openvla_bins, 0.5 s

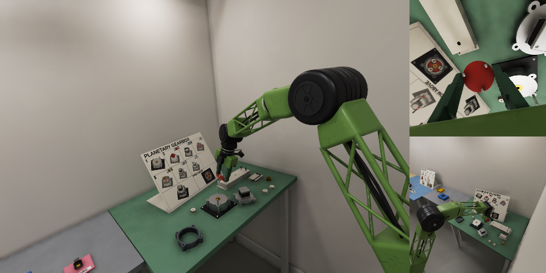R 88 204 979, -13 91 40, 56 40 -73, 56. Camera 548, -11 -96 -26

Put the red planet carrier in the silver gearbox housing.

117 121 93 146 110 75 114
